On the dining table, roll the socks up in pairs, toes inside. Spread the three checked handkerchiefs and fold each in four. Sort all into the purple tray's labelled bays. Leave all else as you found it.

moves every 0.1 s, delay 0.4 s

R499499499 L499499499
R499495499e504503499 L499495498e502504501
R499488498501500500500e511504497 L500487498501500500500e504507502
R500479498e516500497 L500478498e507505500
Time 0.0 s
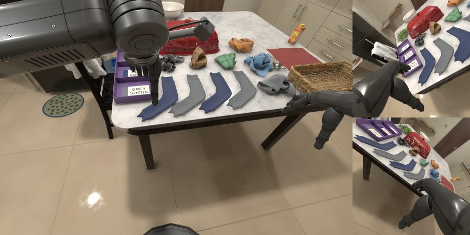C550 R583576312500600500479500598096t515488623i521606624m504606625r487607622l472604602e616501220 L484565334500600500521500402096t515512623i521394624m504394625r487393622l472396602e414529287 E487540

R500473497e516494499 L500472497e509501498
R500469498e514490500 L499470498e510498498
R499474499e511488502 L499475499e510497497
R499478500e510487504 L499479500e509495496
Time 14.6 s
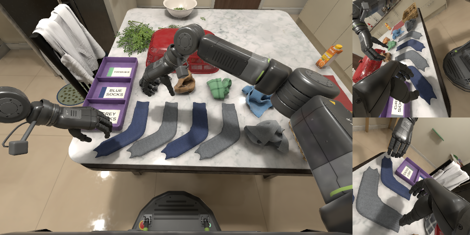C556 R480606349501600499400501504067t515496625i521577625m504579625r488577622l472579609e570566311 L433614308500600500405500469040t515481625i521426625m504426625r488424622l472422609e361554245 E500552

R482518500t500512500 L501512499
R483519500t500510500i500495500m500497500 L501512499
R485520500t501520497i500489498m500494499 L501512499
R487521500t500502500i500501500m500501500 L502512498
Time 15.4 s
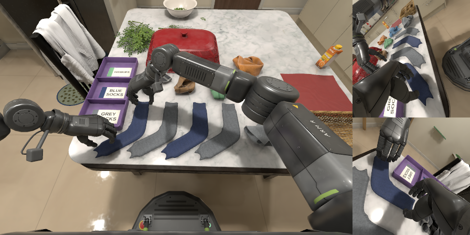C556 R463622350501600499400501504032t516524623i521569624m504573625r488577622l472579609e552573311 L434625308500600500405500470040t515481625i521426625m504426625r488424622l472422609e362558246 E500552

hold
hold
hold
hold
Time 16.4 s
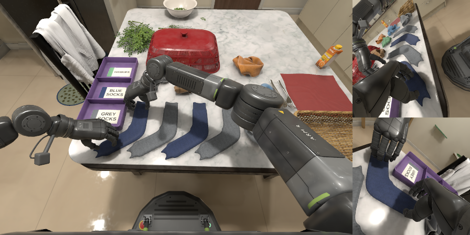C556 R459629351500600500400500504044t515517624i521576625m504577625r488577622l472579609e548576310 L434629308500600500405500470040t515481625i521426625m504426625r488424622l472422609e362560247 E500552

R501509499 L501508499
R501510499 L501509499
R501508499 L501508499
R500505499 L501505499
R501503499 L501503499
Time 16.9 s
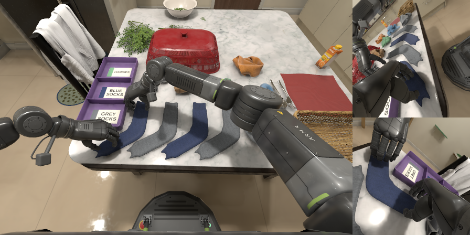C556 R459631350500600500400500504044t515517624i521576625m504577625r488577622l472579609e547577310 L434630308500600500405500470040t515481625i521426625m504426625r488424622l472422609e362560247 E500552

R501502499 L501502499
R501502499 L501502499
R501503499 L501502499
L501502499
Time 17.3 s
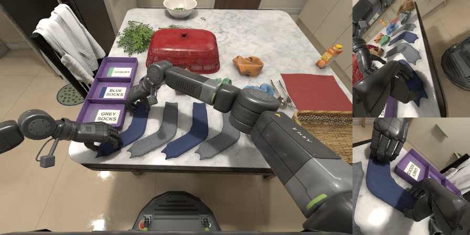C556 R459634350500600500400500504044t515517624i521576625m504577625r488577622l472579609e547579309 L434634308500600500405500470040t515481625i521426625m504426625r488424622l472422609e363562248 E500552

Li501500500
hold
hold
Li500499500
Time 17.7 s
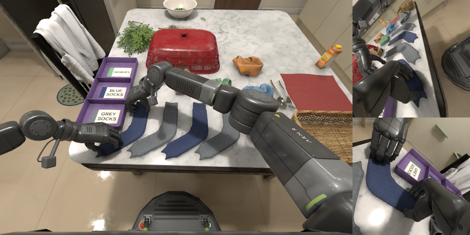C556 R459635351500600500400500504044t515517624i521576625m504576625r488577622l472579609e546579309 L434634308500600500405500470040t515481625i521426625m504426625r488424622l472422609e362562248 E500552

Ri501501500
Rm499500501
R501503499500500500500 Lm499499501
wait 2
Rt501503500i499498500m500499500r500497500l500498500 Lt500498499i500502500m500501500r500503500l500503500
Rt501507500i499497500m501498500r500493500l500494500 L500502500t500493499i500503500r500507500l500507500
R502503500t501514498i499493499m501496499 Lt501487497i500506499m500503499
Rt502520496i500491499m500495499l500495500 Lt501483496i500508498m500505499
Rt502518496i500491499m500494499r500497500l500496500 Lt501484496i500509498m500506499r500502500l500502500
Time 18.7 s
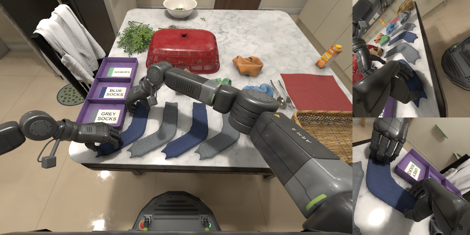C556 R459635351500600500400500504044t514517624i522576625m503575625r488577622l472579609e546579309 L434634308500600500405500470040t515481624i521426625m504426625r488424622l472422609e362562248 E500552

Rt501510498m500495500r500496500l500496500 Lt501489498i500508499m500505500r500502500l500502500
Rt500500501i500497500r500495500l500495500 L501501499t500496500i500504500r500503500l500503500
Rt499495502m500498501r500495500l500495500 L501502499t500503502m500502501r500504500l500504500
Rt499494502i500499500r500496500l500496500 Lt499506503i500500501r500505500l500505500
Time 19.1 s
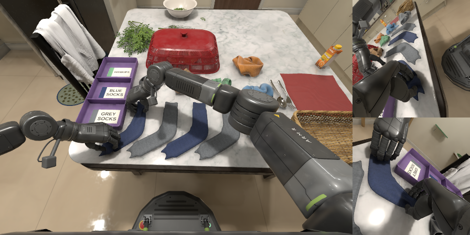C556 R459635351500600500400500504022t516532622i521569624m504571624r488570622l472572609e546579309 L434635308501600500405501470020t516466621i521432624m504430624r488431622l472429609e363562248 E500552

R502503499m500499501r500497500l500497500 Lt499506502i500499501
Rt499496501i500500501r500498500 Lt499505502r500503500l501503500
Rr500498500 Lt500504501i500498501m500500501r500502500l501502500
Rt500497501 Lt500504501
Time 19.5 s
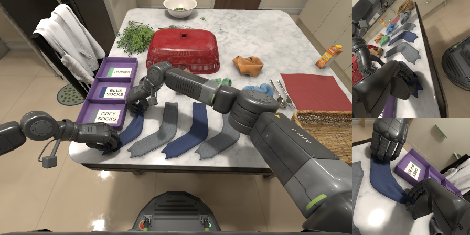C556 R459635351499600500400499504016t516534622i521566625m504566624r488565622l472566609e546579309 L434635308501600500405501470010t516461621i521437623m504435624r488435622l472433609e363562248 E500552

Rt500497501i500502500m500501501r500501500l500501500 Lt500505501i500497501m500499501r500499500l500499500
Rt500495501i500504500m500503501r500506500l500505500 L500502498t500507501i500495501m500497501r500495500l500495500
Rt500494501m500504501r500508500l500508500 Lt500508501i500494501m500496501r500492500l500493500
Rt500493501i500504501m500505501r500507500 L500502499t500507501l500494500
R503503500t500493501m500505501 Lt500507501i501495501m500496501
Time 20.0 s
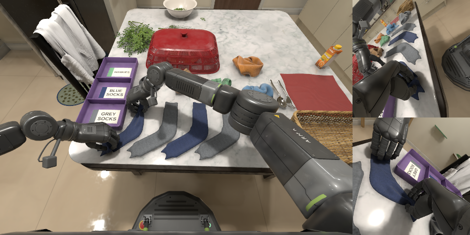C556 R459635351499600500400499504020t515530624i521565625m504565625r488562622l472564609e546579309 L434635308501600500405501470015t515466623i521437624m504436624r488439622l473437609e363562248 E500552

Rt500493501i501503501m500505501
R502503500t500494501m500504501 Lt500505501i501496501m500497501
Rt500499501i501500500m500500501r500498500l501498500 L500502499t500501501i500500501m500500501r500502500l500502500
Rt500504499i500498499r500493500l501494500 Lt500495499i500501500m500501500r500506500l500505500
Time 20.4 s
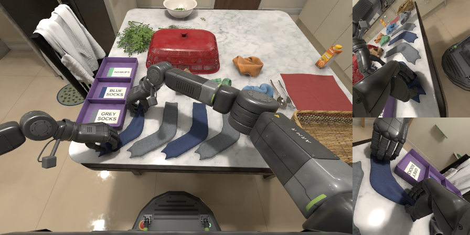C556 R459635351500600500400500504025t515528624i521568625m504567625r488570622l472572609e546579309 L434635308500600500405500470023t515472623i521434625m504434625r488432622l473430609e363562248 E500552

Rt500510498i499495499m500498500 Lt501486497i500506499m500503499l500505500
R502503499t500513497i499494499m500497499l500496500 L501502499t502481495i499509498m500505499r500504500l500504500
R502502499t501512497i500494499 Lt502483495i499509498m500505499
Rt502516495i500491498m500495499r500498500l500498500 Lt501487496i500509498m500505499r500502500l500503500
R503502500t501511497l500498500 L500501499t500495499i500505499r500503500l500503500
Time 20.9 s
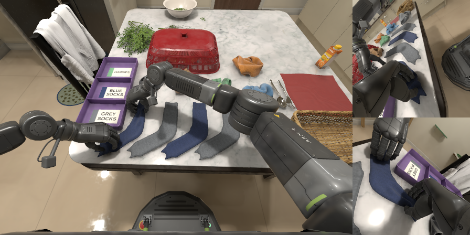C556 R459635351500600500400500504027t515526624i521567625m504569625r488566622l473568610e546579309 L434634308500600500405501470024t515472624i521433625m504433625r488435622l473433609e362562248 E500552

R502502500t500504499i500495499r500497500l500497500 Lt499501501i500503499m500502500r500504500l500504500
R502503500t499498501i500497500m500499501r500497500l500497500 L500502498t499504502i500502500m500501501r500504500
Rt499496502i500499500m500500501r500497500l500497500 Lt499506502i500501500m500500501l500502500
Rt499495502 L500502499t499506502i500500501l500502500
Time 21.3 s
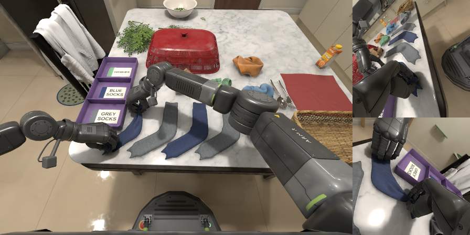C556 R459635350500600500400500504004t517543620i521560624m504564623r488563622l473565610e547579309 L434635308501600500405501470000t517455620i521440624m504439623r488438622l472437609e363562248 E500552

Rt499495502i500501501m500501501r500498500l500498500 Lt499505502r500501500
Rt500496501 Lt500504502i500499501
Rt500496501r500501500l500501500 Lt500504501m500499501r500499500l500499500
Rt500495502m500500502r500503500l500504500 Lt500504501i501497501m500498501r500497500l500496500
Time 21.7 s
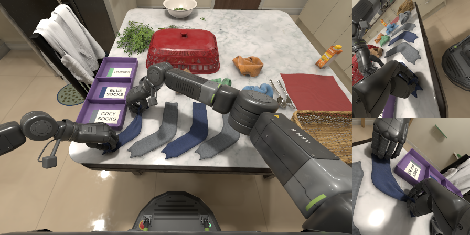C556 R459635351499600500400499504005t516540622i521559624m504562624r488559622l472561610e546580309 L434635308501600500405501470004t516460622i520441624m504440624r488442622l472440609e363562248 E500552

Rt500499501m500502501r500499500l500499500 Lt500505501i501498501m500500501r500496500
Rt500504499i500499499m500501500
Rt501509498i500496499m500499500r500497500 Lt500504501
R502503500t501510497i500495499m500498500 L500502498t500501501i500500501m500501501r500502500l500502500
Rt501515494i499492497m500496499 Lt500495499i500502500m500501500r500506500l500505500
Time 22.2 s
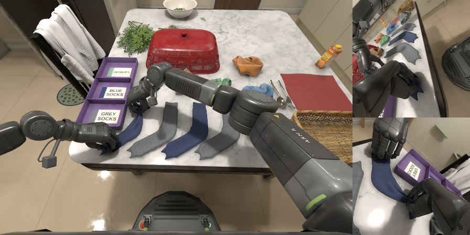C556 R458635351499600500400499504009t515536623i521559625m504561624r488560622l472562610e546579309 L434635308501600500405501470009t515464623i521441625m504440624r488441622l472439609e363562248 E500552

Rt501516493i499490497m500496499r500499500l500499500 Lt501486496i500506498m500503499l500505500
Rt501513494i499492497 Lt502482494i500509497m500505498r500505500l500504500
R503503500t502516493i500490497 Lt502485494i499509497
Rt503520490i499487495m500496498r500499500l500499500 Lt502484493i499510496m500505498l500502500
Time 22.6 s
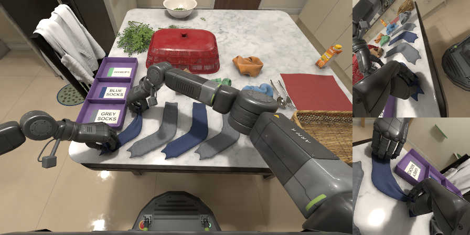C556 R458635351499600500400499504003t516541622i521558624m504560624r488557622l472559610e546579309 L434634308501600500405501470010t515466624i521441625m504441625r488439622l472438609e362562248 E500552

Rt503522490i499486495 L500502499t502480491i499513495m500505498r500501500
Rt503522489i499485494m500495498 Lt503477489i499515494m500506498
Lt503476488i499516494r500501500l500501500
R502503500t504523488i499484494r500499500l500499500 Lt504475488m501506498r500502500l500502500
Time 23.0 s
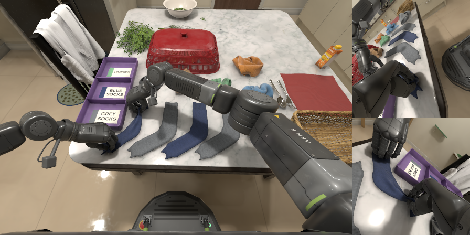C556 R459635351499600500400499504000t515543622i521558624m504558624r488556622l472558609e546579309 L434635308501600500405501470000t516458622i521443625m504444624r488446622l472443609e363562248 E500552

Rm500495498 Lt504475487i500517493m501506497
Lm501507497
Ri500483494m501495498 Li500518493
Rl500499500
R502501501m501494498r500499500 L500500500t504474487r500501500
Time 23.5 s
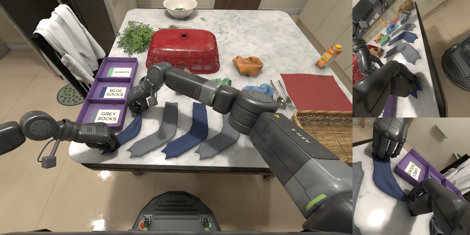C556 R459635351499600500400499504000t515544622i520558625m504557623r488555622l472557609e546580309 L434635308501600500405501470000t515457622i520443625m504445624r488448622l472446609e362562248 E500552

R502497500t504524488m500494498 L500497500l501501500
R502492500e502491504 L501492500m500507497
R502487500501501499500i499483493l501499500 L501487499500499501500i500519492
R502481499t504524488r500499500 L502481498m500508497l500501500
R504475498i500482493 L503476498500500501500t504474487r500501500
R506473498m500494498 L506473498
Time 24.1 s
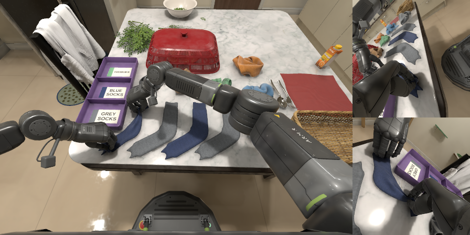C556 R459634350500600500400500504000t515544622i520558625m504557624r488554622l472556609e547578309 L434633308500600500405500470000t515457622i519442626m504445624r488449622l473447609e363561247 E500552

R509474499 L509474499
R512480498t503524487m501493497l500499500 L513480498
R517487498r500499500 L517488497
R522493497 L523493497
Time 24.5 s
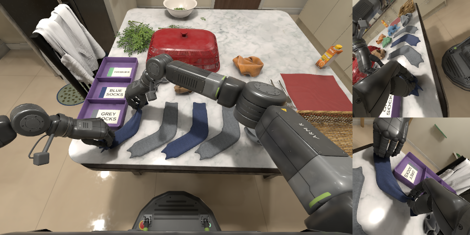C556 R460625350501600501400501505000t515544622i522558626m504557624r488553622l473555609e550573311 L435625308499600500405499469000t514457623i517442625m504446625r488450622l473448609e362559247 E500552

R529495497 L529495497
R534496496e531498498 L535496497
R538496496 L539497496
R540496496 L541497496
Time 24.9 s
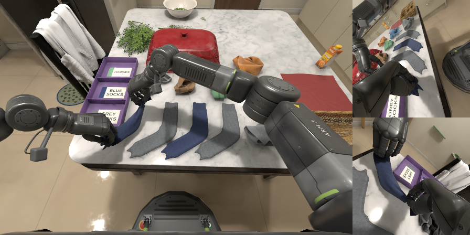C556 R465619350501600501400501505000t516544622i523558626m504557624r488552622l473554609e555571312 L440619307499600500405499469000t514457623i517442625m504446625r488450622l473448609e362559248 E500552

R541497496 L541498496
R540498497 L539498497
R537498497 L537498497
R534498497 L534499497e521516527
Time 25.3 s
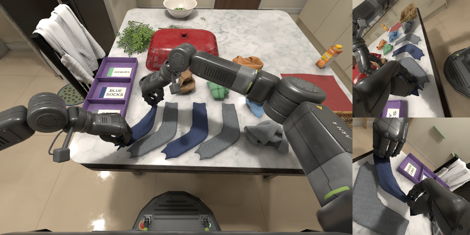C556 R479618348501600501400501505000t516544622i523558626m505557624r488552622l473554609e568571310 L454618306499600500405499469000t514457623i517442625m504446625r488450622l473448609e366567257 E500552

R530499497 L531499497
R528500497 L528499498
R528500497e520497492 L528500498
R528499498 L527501498
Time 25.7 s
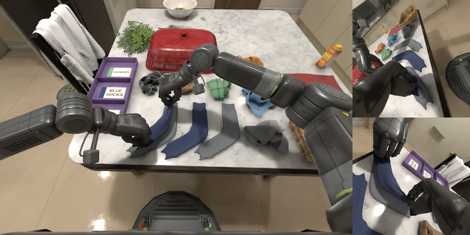C556 R495617347501600501400500505000t516544622i523558626m505557624r488552622l473554609e581572306 L470618305499600500405499469000t514457623i517442625m504446625r488450622l473448609e374577269 E500552

R527500498 L526501497
R525501498 L525500498
R524501498 L525501497
R524501498 L524502498
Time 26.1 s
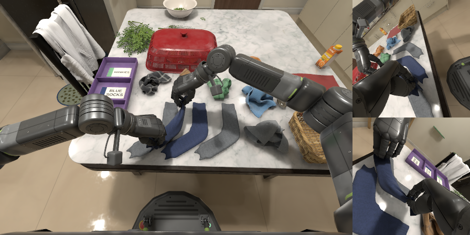C556 R506617346501600501400501505000t516544622i523558626m505557624r488552622l473554609e591571302 L481618304499600500405499469000t514457623i517442625m504446625r488450622l473448609e383582279 E500552

R523502498 L523502498
R523502498 L522502498
R521502498 L521503498
R516502499 L516503499
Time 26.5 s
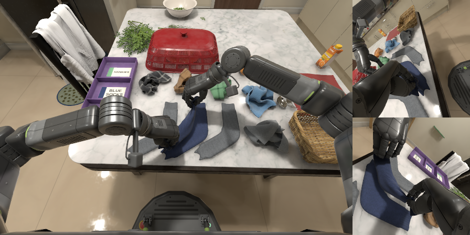C556 R517618346500600501400500505000t516544622i523558626m505557624r488552622l473554609e599571296 L493619303499600500405499469000t514457623i517442625m504446625r488450622l473448609e395588287 E500552

R508501499 L508501499
hold
L499499499
hold
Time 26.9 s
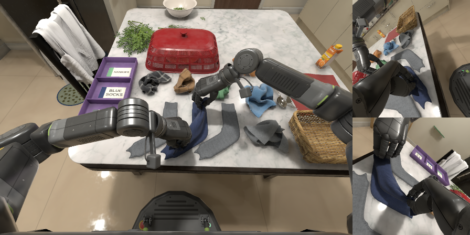C556 R526619345500600501400500505000t516544622i523558626m505557624r488552622l473554609e604572292 L501620303499600500405499469000t514457623i517442625m504446625r488450622l473448609e403592291 E500552

hold
hold
L499499499
L498500498
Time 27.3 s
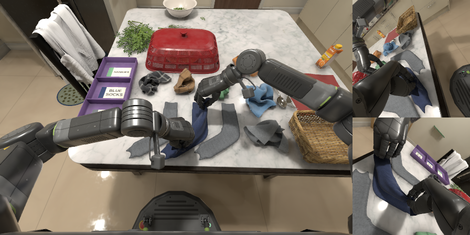C556 R526620345501600500400501505000t516544622i523558626m505557624r488552622l473554609e605572292 L502620303499600500405499469000t514457623i517442625m504446625r488450622l473448609e403592291 E500552

hold
hold
hold
hold
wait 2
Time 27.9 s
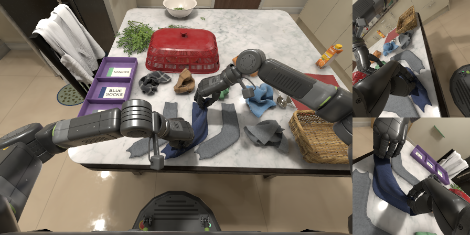C556 R526620345501600500400501505000t516544622i523558626m505557624r488552622l473554609e604572292 L501620303499600500405499469000t514457623i517442625m504446625r488450622l473448609e403592291 E500552

R497507501 L498506501
R495515503499499500500 L496513503
R494518503e492506504 L495516503
R495516503 L495514503501500499500
R495513502 L496512502
R496512501 L496511501
R497509501 L497509500
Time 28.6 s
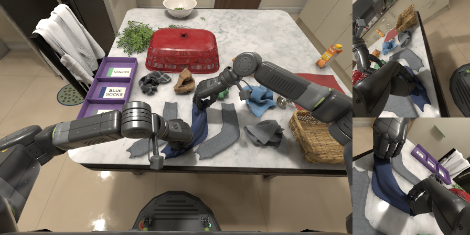C556 R525625346500600499400501504000t516544622i523558626m505557624r488552622l473554609e602574293 L500625304499600500405499469000t514457623i517442625m504446625r488450622l473448609e401593289 E500552

R497508500 L497508500
R497506500 L497507501
R497506500 L497506500
R498504500 L498504500
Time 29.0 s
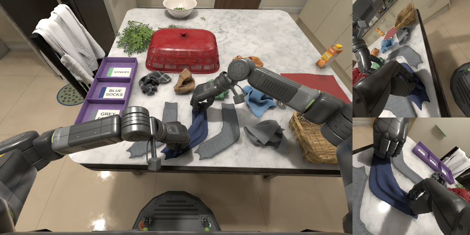C556 R524630347501600499400501504000t516544622i523558626m505557624r488552622l473554609e600575294 L499629305500600500405500469000t514457623i517442625m504446625r488450622l473448609e400594287 E500552

R498503499 L499503499
hold
L499500499
hold
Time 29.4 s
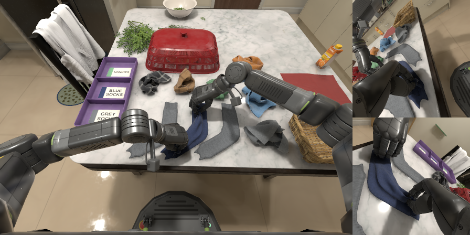C556 R522633348501600499400501504000t516544622i523558626m505557624r488552622l473554609e599577294 L498632305500600500405500469000t514457623i517442625m504446625r488450622l473448609e399595285 E500552

hold
hold
hold
Rt503524488
R500499500t502517492i498486494m500496498r500502500l500502500 Lt504481491i503516494m501505497r500498500l500498500
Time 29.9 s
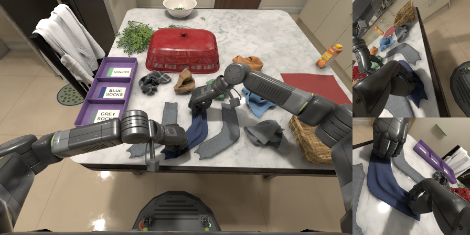C556 R522633348501600499400501504000t516544622i523558626m505557624r488552622l473554609e599578294 L498633305500600500405500469000t514457623i517442625m504446625r488450622l473448609e398595285 E500552

Rt500501499i498496498m500501500r500507500l500505500 L500499499500501500500t502497499i503506498m501498500r499493500l500495500
Rt499491502i498501500m500502501r500507500l500507500 Lt501506501i502501499m500497500r500493500
R500498499t499484502i499507500m500508501r500507499l500507500 L500500499t499514502i500494500m500491501r500488500l500488500
Rt500488502i500503500m499504501r500504500 Lt499510502i501497500m500496501r500496500l500495500
R500499499501500501500t500490501i500507500m500507500r500508500l500507500 Lt499510501i501493500m500493500r500493500l500493500
Rt500497500i500502500m500502500r500504500l500505500 Lt500502500i500498500m500498500r500498500l500497500
R500499499t500494500i500507500m500507500r500508500l500508500 Lt500506500i500493500m500493500r500493500l500492500
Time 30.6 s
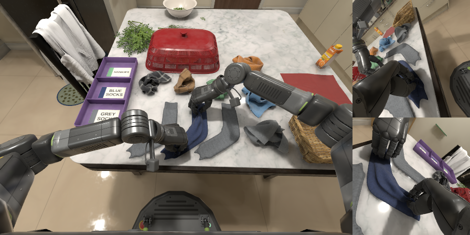C556 R522633348501600499400501504004t515539623i521559625m504558625r488558622l473560609e599578294 L498633305500600500405500470002t516460623i521443625m504443625r488443622l473443609e398595285 E500552

Rt500498500i500502500m500502500r500503500l500503500 Lt500501500i500498500m500498500r500498500l500497500
Rt500494500i500507500m500506500r500507500l500507500 Lt500506500i500494500m500494500r500493500l500493500
Rt500493500i500507500m500507500r500507500l500508500 Lt500506500i500494500m500494500r500494500l500494500
hold
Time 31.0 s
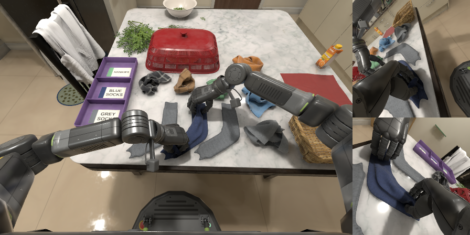C556 R522633348500600500400500504024t515527624i521566625m504566625r488566621l473568610e599578294 L498633305500600500405500470020t515471625i521436625m504436625r487435622l472434609e398595285 E500552

Rt500496500
hold
Lt500502500i500499500m500499500r500499500l500499500
R500497500 L500497499
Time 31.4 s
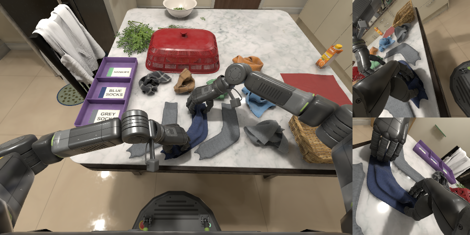C556 R522633348500600500400500504037t515521624i521573625m504573625r488574621l472576610e599578294 L498633305500600500405500470032t515476625i521429625m504429625r487429622l472427609e398595285 E500552

R500495500 L500495499m500499500l500499500
R500491499 L500491499l500499500
R500487498 L500487499i500499500m500499500r500499500l500499500
R500483499 L500483500t501501500
R500481499 L500481500499500500500i500499500m500499500r500499500l500499500
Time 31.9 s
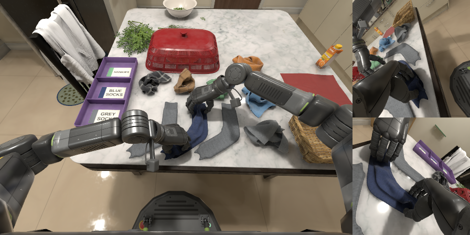C556 R522633348500600500400500504041t515519624i521575625m504575625r488575621l472578610e599578294 L498633305500600500405500470036t514479625i521427625m504428625r487427622l472425609e398595285 E500552

R499479499 L500479499
R500478499 L500478499t500501500
R500485499 L499485499
R500493499e501494502
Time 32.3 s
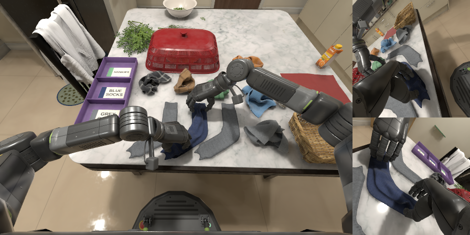C556 R522628348500600500400500504041t515519624i521575625m504575625r488575621l472578610e600576294 L498628305500600500405500470038t515480625i521426625m504427625r487426622l472424609e399594286 E500552

hold
R500499500
hold
R504498500500504500500 L505499499
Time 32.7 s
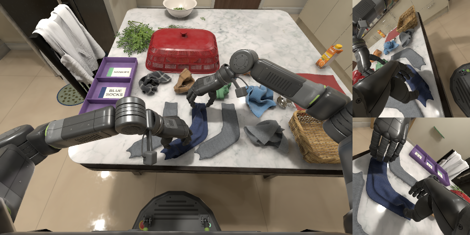C556 R522621348500600500400500504041t515519624i521575625m504575625r488575621l472578610e601573295 L498621305500600499405500470039t515481625i521426625m504426625r487426622l472424609e399591289 E500552

R511497500500511500500 L512499499501499500500
R518497501500516500500l500499500 L518499499t500499500
R520497501500517500500 L519499499500499500500
R519497501500517500500t500501500i500499500m500499500r500499500 L519499500500498500500i500501500
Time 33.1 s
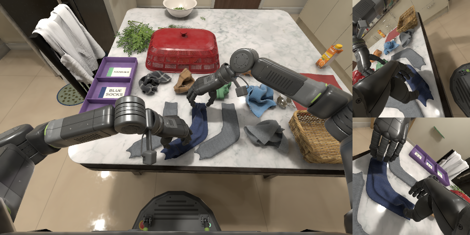C556 R523621348500600500400500504041t515519624i521575625m504575625r488575621l472578610e601572295 L498621305500600499405500470040t515481625i521426625m504426625r487426622l472424609e400591289 E500552

R517498501500518500500 L518500499
R517498501500518500500t500503500i500498500 L517500499m500501500r500501500l500501500
R516498501500517500500t500501500i500499500 L515500499500499500500e516500507
R516497501500517500500m500499500l500499500 L515499499500498500500
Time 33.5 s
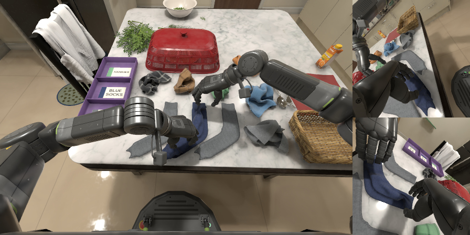C556 R529620349500600500403500526041t515518624i521575625m504575625r488575621l472577610e608570289 L505621305500600500405500469039t515480625i521426625m504426625r487426622l472424609e407593293 E500552

R515498500500518500500 L515499499
R513498500500518499500r500499500 L514499499500498499500t500499500
R512498501500518499500 L513499499
R512498501500517500500t500501500l500499500 L511500499501499500500i500501500m500501500l500501500
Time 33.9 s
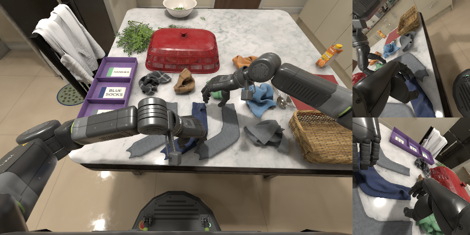C556 R536620349500600500411500546038t515520624i521573625m504574625r488575621l472577610e613569285 L511621305500600500406500467038t515480625i521427625m504427625r487426622l472424609e412594295 E500552

R512498500500517500500 L511500499501499500500
R511498500500517500500t500502500i500498500m500499500r500499500e506496494 L511500500
R510498500500518500500t501506499i500496499m500498499 L510500499500498500500
R508499500500518500500t500501500i500499500m500499500l500499500 L508500499t500499500r500501500
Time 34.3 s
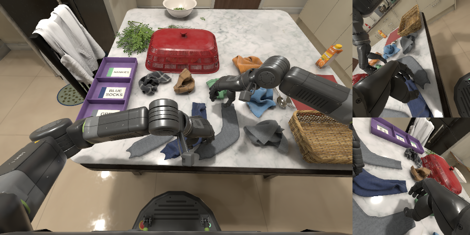C556 R543619350500600500428500570038t515520624i521573625m504573625r488574621l472576610e617568280 L518621305500600499407500465037t515479625i521427625m504427625r487426622l472424609e420595297 E500552

R508499500500518499500 L508500499
R507499500500518499500 L507501499500499500500i500501500
R506498500500518500500 L507501499500498500500
R505498499500518500500m500499500r500499500l500499500 L506500499m500501500r500501500l500501500
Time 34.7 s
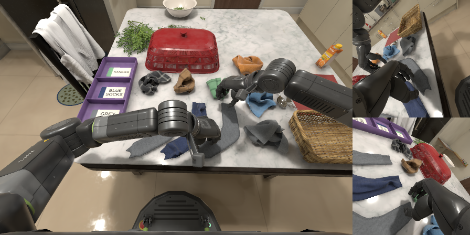C556 R547619350500600500448500585032t515524624i521570625m504572625r488573621l472575610e619567277 L522621305500600500407500463036t515479625i521428625m504428625r487427622l472425609e425596298 E500552

R504499499500517500500 L504500499500498499500
R503500499500515500500 L503501499
R503502499500511499500 L503503499
R503506499500507499500 L503505500501500500500
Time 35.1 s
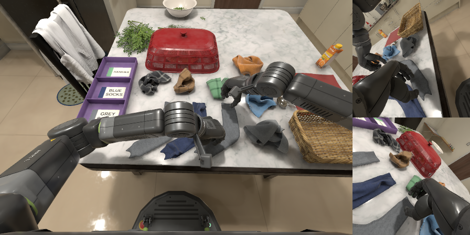C556 R550619351500600500468500595034t515522624i521572625m504572625r488573621l472575610e619568277 L525622305500600500408500461035t515478625i521429625m504428625r487427622l472425609e427596298 E500552

R502511499500506500500 L503508500
R502515499500506500500 L502510499
R502517499500506500500 L501512498
R501519499500506500500 L500513499500500500500
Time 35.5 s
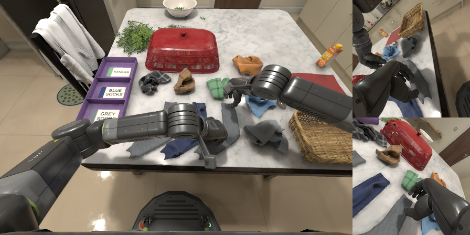C556 R552620350500600500490500600034t515522624i521572625m504571625r488572621l472574610e618570278 L527623305500600500409500460034t515478625i521429625m504429625r487428622l472426609e429597298 E500552

R500520499500506500500e496507501 L500514500
R500515499500504499500 L500510499
R500507499 L499505499
hold
